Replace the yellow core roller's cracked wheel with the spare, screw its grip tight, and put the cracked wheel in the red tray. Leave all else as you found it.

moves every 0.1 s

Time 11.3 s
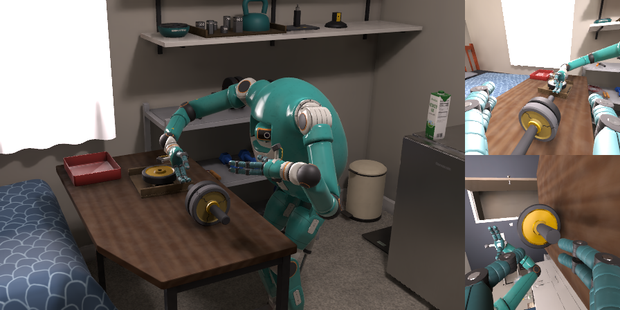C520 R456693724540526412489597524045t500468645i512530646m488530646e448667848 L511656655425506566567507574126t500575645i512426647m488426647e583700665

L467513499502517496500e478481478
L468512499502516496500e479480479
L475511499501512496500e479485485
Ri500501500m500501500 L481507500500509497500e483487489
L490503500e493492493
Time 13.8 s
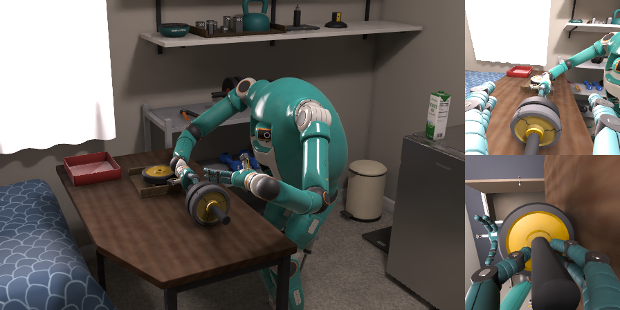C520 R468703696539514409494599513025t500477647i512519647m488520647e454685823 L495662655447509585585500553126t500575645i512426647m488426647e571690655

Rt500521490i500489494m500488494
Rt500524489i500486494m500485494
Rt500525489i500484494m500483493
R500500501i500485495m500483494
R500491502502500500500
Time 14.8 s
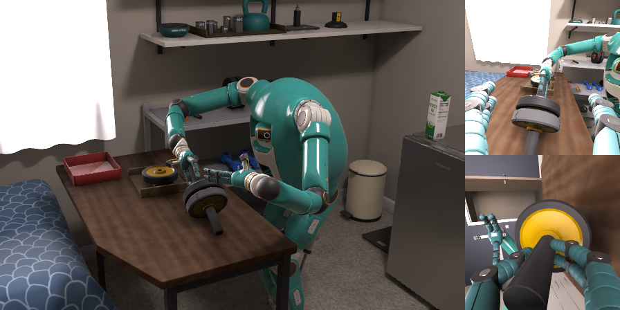C520 R468688697538531413488595528023t500479645i512519645m488520646e441657821 L495662655447509585585500553126t500575645i512426647m488426647e571690655

R496468505514498506500 Lt500488500i500512500m500512500
R496470504515498507500 Lt500488500i500512500m500512500
R495472504515498507500 Lt500490500i500511500m500511500
R496473504516498507500e508442485 Lt500493500i500511500m500511500
R495475505516498508500e511449485 Lt500494500i500511500m500511500
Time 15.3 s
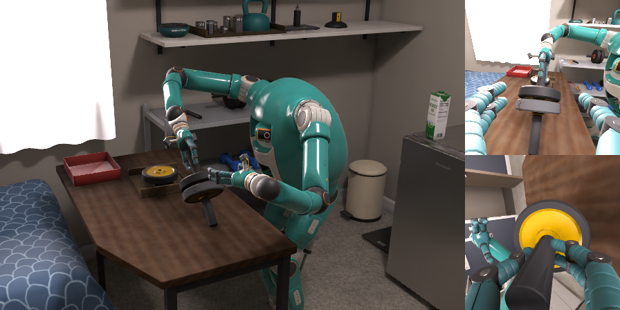C520 R465673700534563430473577557023t500480645i512519645m488520646e440619814 L495662655447509585585500553099t500560646i512443647m488443647e571690655

R495476504515498508500e513456486 Lt500494500i500511500m500511500
R496479504515498508500 Lt500494500i500511500m500511500
R496481504516498508500i500484494m500481493 L500502501t500493500i500511500m500511500
R496482504516498508500 L497506505t500492500i500511500m500511500
R496485505515499508500 L493513511t500491500i500505500m500505500
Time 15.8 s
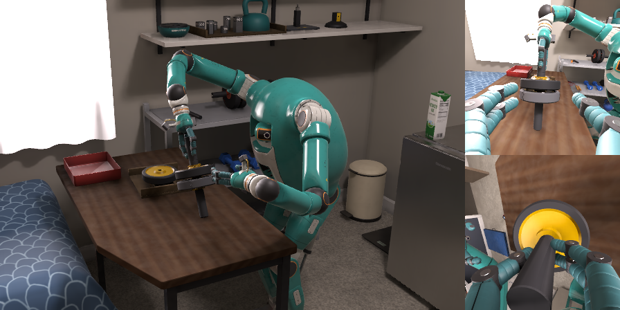C520 R463665703525584452462554575023t500480645i512519645m488521646e448600804 L495663656447509585585500553076t500551646i512458647m488458647e571691656

R496487504515499508500 L489519516t500491500i500505500m500505500
R496489504516499508500 L487524520t500491500
R496491504516500509500 L486528523t500501500i500501500m500501500
R497493504516500509500 L485530524t500496499i500507499m500507499
R497495504516500508500 L484531525i500501500m500501500
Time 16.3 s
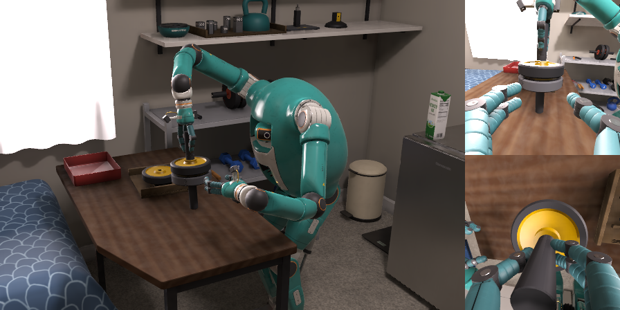C520 R460660706509598484455519587022t500480645i512519645m488521646e457591791 L487678668448508585585500553061t500542646i512464647m488464647e570699664

R496496504514500507500 L484530525500499500500
R497496503512500506500 L484530525t500497500i500501500m500501500
R498497503509501505500 L484530525i500499500m500499500
R499498501505512503500e510495491 L485529524
R500498501502525501500 L486526521
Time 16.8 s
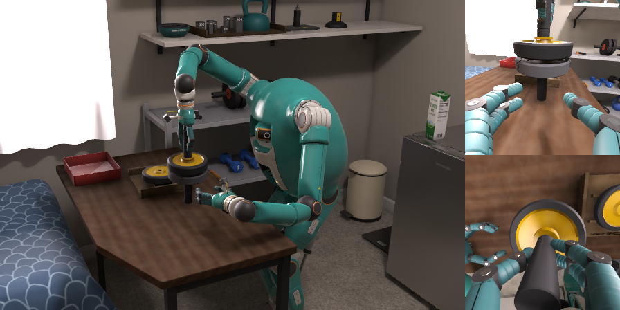C520 R458660708500600500461500592022t500481645i512519646m488521646e464589782 L479693680447508584585500553057t500538645i512464647m488464647e568706674

R500498500501537500500 L489521518
R500499500501545500500t500522490i500483494m500479492e510491497 L492516513
R500498500501549500500 L496509507
R501498500501550500500
R500498500501550500500e513490496
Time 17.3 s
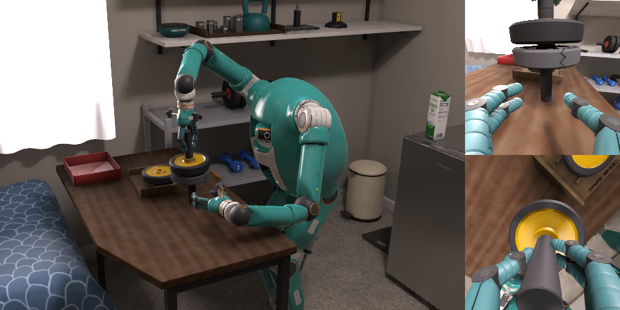C520 R458660708500600500549500587022t500481645i512519646m488521646e469585780 L475700686447508584585500553058t500538645i512464647m488464647e567709678

R500498500501550500500e509493497 L500500500
R500497500501550500500
R500497500501550500500e502498500
R500498501501550500500e498501501
R500498501501550500500e499501500
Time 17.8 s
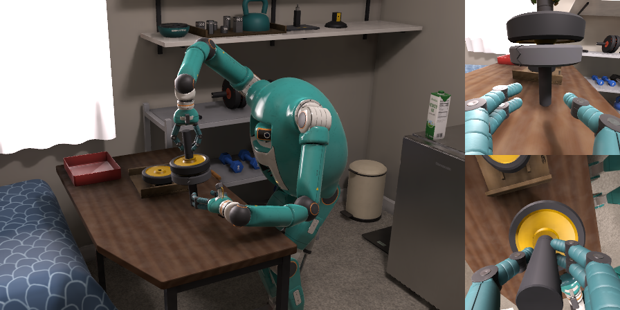C520 R458660708500600500599500511022t500481645i512519646m488521646e472583779 L475700686447508584585500553058t500538645i512464647m488464647e567709678

R500498500501549500500e500500500
R501498500501550500500e499501500
R501498500501551499500
R500499501501549499500e499501501
R500496500500541500500
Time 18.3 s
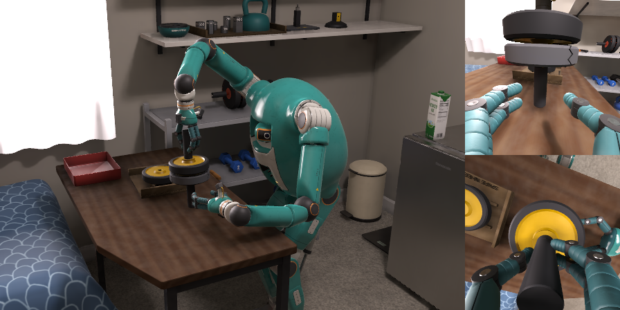C520 R458659708501600500569500428022t500481645i512519646m488521646e472583779 L475700686447508584585500553058t500538645i512464647m488464647e567709678

R500498500500531500500
R500498500500518500500
hold
hold
hold
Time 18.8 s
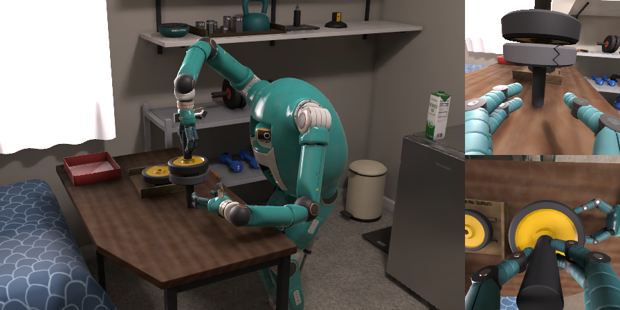C520 R458660708501600500551500414022t500481645i512519646m488521646e473582778 L475700686447508584585500553058t500538645i512464647m488464647e567709678

hold
R500500500 L495503507
R500502500 L488506514
R501504500t500521491i500482493m500478491 L482508521
R500504500 L480508525500500499500t500496500i500504500m500504500e487504514
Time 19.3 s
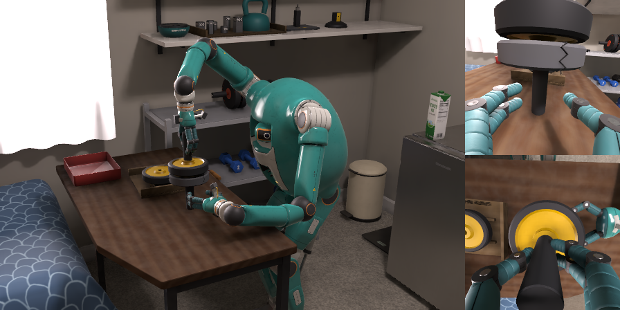C520 R458661708501600500552500414022t500481645i512519646m488521646e473583778 L469702693447508584585500553058t500538645i512464647m488464647e565710681

R500504500 L480508525t500495500i500505500m500505500e487504515
R500506501 L483507522t500495500i500505500m500505500e489503512
L487505516t500499500i500501500m500501500e493503509
L492502511499500500500t500494499i500504499m500504499
R501505498 L496501506t500497500i500502500m500502500
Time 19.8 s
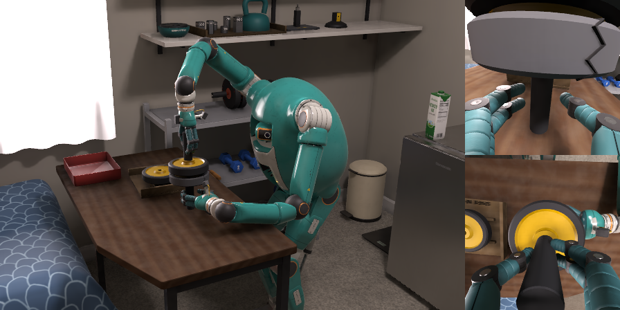C520 R459661708500600500552499414022t500481645i512519646m488521646e473583778 L463705702447509584585500553048t500533645i512468647m488468647e560711686

R501505495 Lt500495499i500504499m500504499
R502506493 Lt500501500i500500501m500500501
R502506493500500500500 L498500501t500501500
R502505494
R501505495
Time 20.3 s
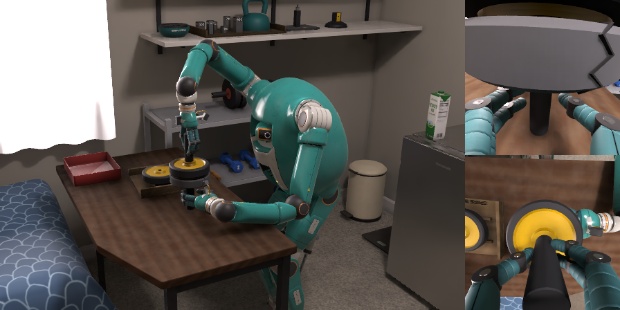C520 R460661705500600500552500414022t500482644i512519646m488521646e474584775 L463705702447510584585500553044t500531645i512469647m488469647e560712686

R500505496
Rt500519492 Li500501499m500501499
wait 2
R498505500 L497499502
R497505500 L495498502t500497500i500504500m500504500
L494497502t500496500
